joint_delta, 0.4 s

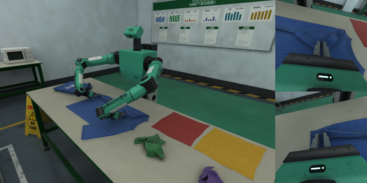R joints 82 41 -116 96 132 -102 49, 374 -237 836, -91 -1 -41, -1 100 0, 16. L joints 85 33 -119 80 136 -107 41, 454 236 839, -91 -1 -42, -1 100 0, 9. Torso joints 607. Base. Camera 1148 1065 1459, -67 -64 -37, -70 72 0

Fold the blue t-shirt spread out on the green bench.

R493497506489496495496508 L495492501483498495493515 B500500500
